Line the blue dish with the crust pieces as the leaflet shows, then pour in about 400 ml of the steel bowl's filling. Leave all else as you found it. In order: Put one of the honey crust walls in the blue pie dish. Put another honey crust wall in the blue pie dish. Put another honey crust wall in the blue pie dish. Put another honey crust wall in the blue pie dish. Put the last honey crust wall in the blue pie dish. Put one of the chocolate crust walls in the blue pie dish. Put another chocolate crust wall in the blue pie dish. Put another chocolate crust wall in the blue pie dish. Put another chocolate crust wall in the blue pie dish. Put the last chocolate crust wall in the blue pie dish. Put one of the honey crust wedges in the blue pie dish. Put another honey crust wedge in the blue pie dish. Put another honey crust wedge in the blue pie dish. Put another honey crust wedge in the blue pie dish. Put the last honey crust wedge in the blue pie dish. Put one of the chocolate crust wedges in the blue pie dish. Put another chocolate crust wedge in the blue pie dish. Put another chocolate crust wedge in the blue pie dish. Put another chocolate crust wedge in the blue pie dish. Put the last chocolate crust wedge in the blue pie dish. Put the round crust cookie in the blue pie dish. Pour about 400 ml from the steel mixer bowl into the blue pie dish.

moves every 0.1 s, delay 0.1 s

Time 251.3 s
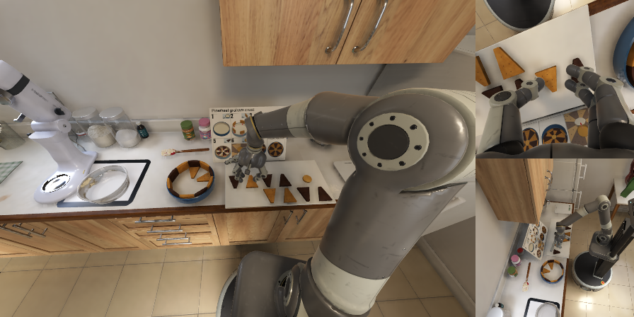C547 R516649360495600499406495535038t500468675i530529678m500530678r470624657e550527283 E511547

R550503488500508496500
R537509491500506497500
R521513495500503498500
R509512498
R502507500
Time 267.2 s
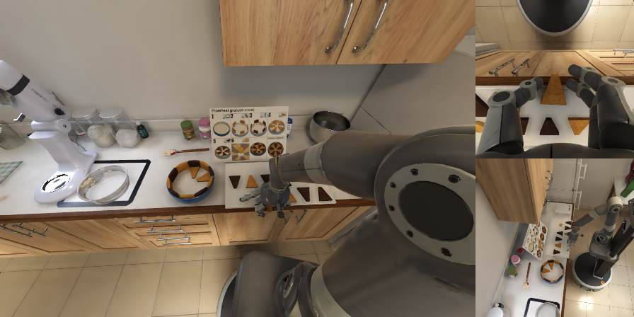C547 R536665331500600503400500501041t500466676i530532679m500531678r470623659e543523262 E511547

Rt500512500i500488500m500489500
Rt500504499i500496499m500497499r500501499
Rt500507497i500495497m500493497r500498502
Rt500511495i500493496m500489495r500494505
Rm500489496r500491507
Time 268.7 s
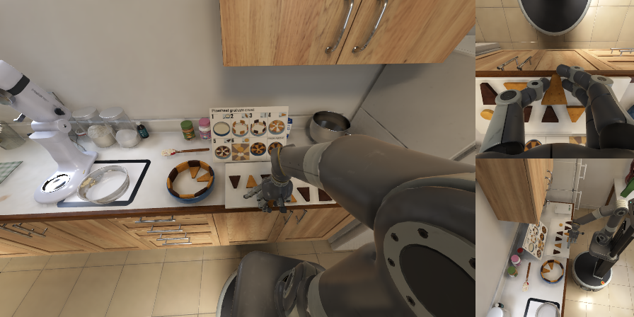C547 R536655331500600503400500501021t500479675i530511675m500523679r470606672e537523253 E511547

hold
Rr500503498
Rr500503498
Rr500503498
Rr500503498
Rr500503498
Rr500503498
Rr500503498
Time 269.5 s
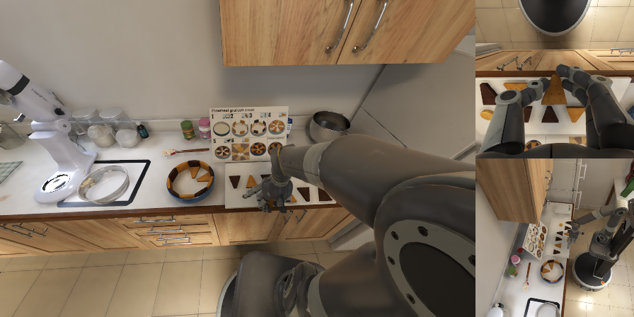C547 R536655330500600503400500501021t500479675i530511675m500523679r470611668e537523253 E511547

hold
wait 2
R496489501500503500500e491501492
R489480503500508500500
R477485508500518501500
R467494512499527501500
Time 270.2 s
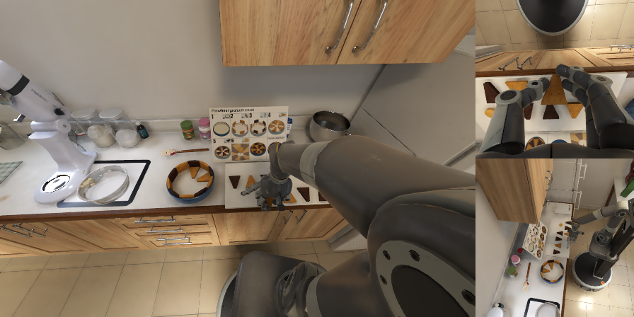C547 R534651331500600503400500507021t500479675i530511675m500523679r470613667e534523250 E511547

R464499514499529501500
R464499512499528502500
R465499510500527502500
R466500511500527502500
R466500512500528502500
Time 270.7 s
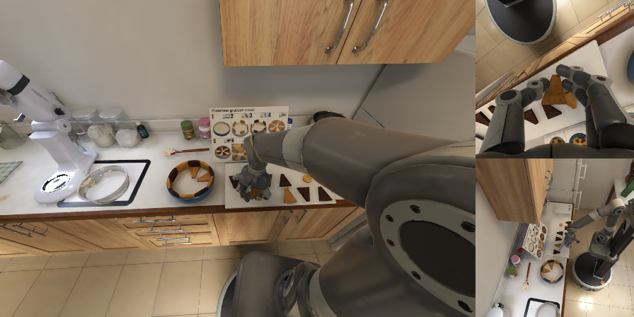C547 R514649338500600501417499556021t500479675i530510675m500523679r470613667e540523260 E511547

R465500512500528502500
R465500512501528502500
R464500512501529502500
R462500512501529502500
R461500512501530502500
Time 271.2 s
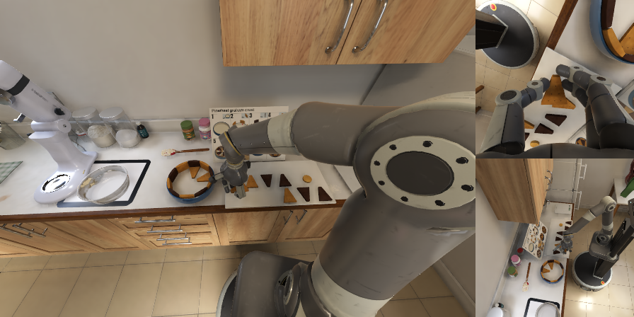C547 R495649344498600502459497591021t500479675i530511675m500523679r470613667e545526277 E511547

R460500513501532502500
R458500514501533502500
R456500514502535502500
R455500514502536501500
R453499514502537501500e473515524
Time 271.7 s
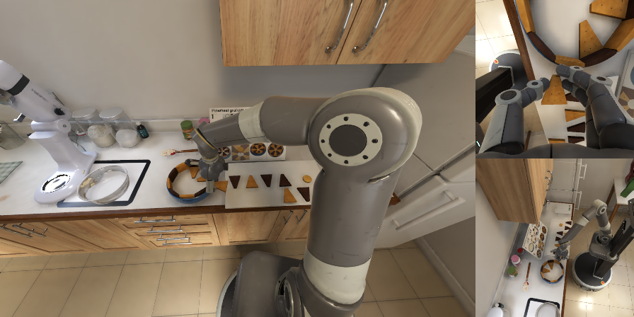C547 R471649352498600505521496598021t500479675i530510675m500523679r470613667e538531292 E511547

R451500516503538501500e469517522
R459502514503533501500
R469505509502524501500
R483506505502514501500
R494506502501506501500
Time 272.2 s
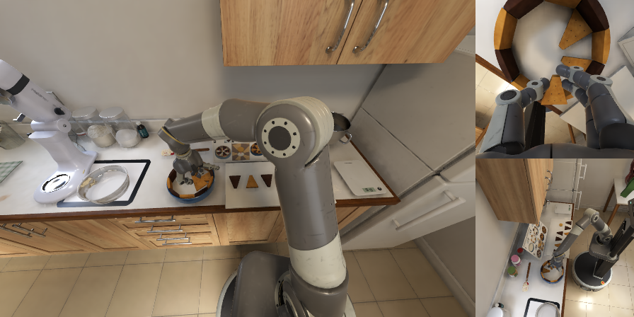C547 R448650359502600508575494566021t500479675i530510675m500523679r470613667e522540303 E511547

R499503501
R500501500
hold
hold
R500501499505500500500
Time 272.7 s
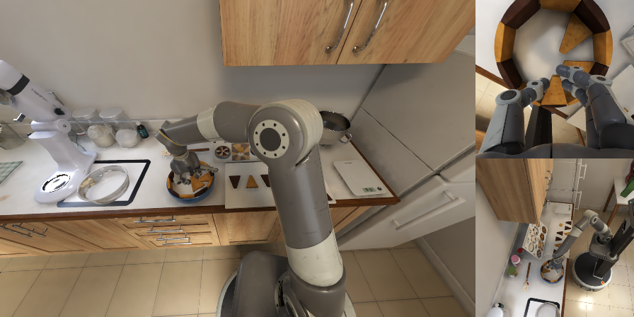C547 R446652360501600509578494562021t500479675i530510675m500523679r470613667e520541304 E511547

R500504499509501500500
R500509498507501500500
R501515499
R502517499
R502516497
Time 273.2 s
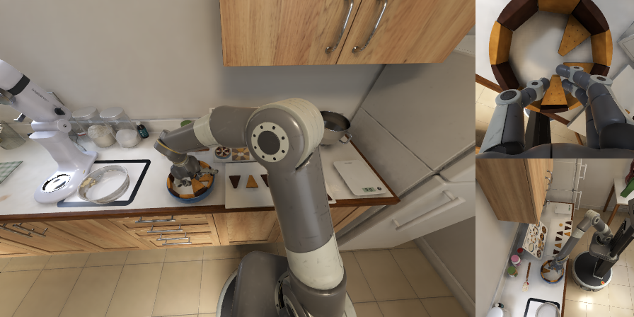C547 R446656360501598518579488560021t500479675i530510675m500523679r470613667e519540302 E511547

R502513496
R502511498
R502507499
R501504499
hold
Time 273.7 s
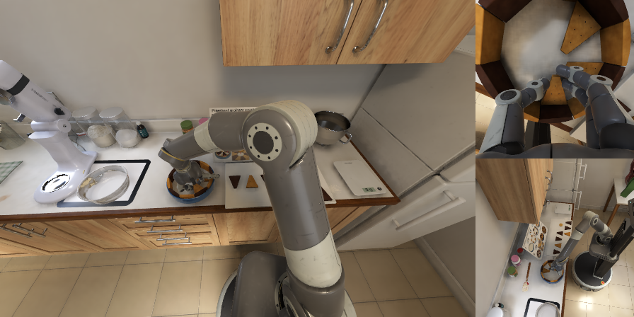C547 R447663358501598518579488560021t500479675i530510675m500523679r470613667e518541303 E511547

R501501499
hold
hold
hold
Rt500505499m500492498r500501499
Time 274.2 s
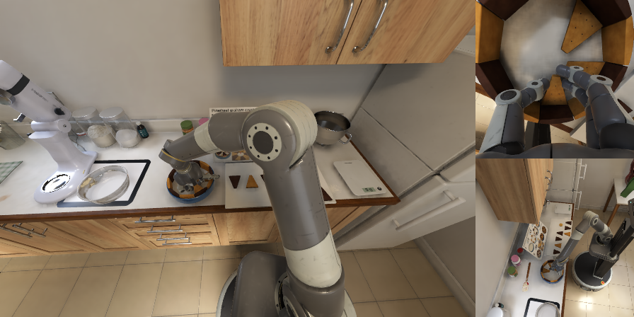C547 R447664358501598518579488560021t500479675i530510675m500523679r470614666e517541303 E511547

Rt500499500m500499500r500501500
Rt500499500i500502500m500501500r500501500
Rt500497499i500503500m500503499
Rt500497499i500505500m500504499
Rt500492500i500513501m500507499r500502498
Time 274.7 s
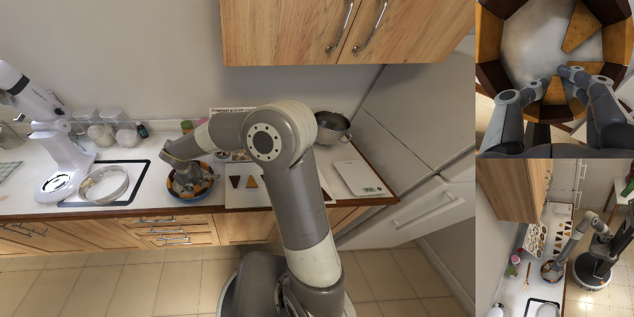C547 R448664358501598518579488560026t500476675i530512675m500526679r470615666e517541303 E511547

Ri500514502m500504500r500506495
Rt500495501i500512502r500505496
Rt500497501i500507502
Rm500499500r500505496
R500494500i500502501r500505496
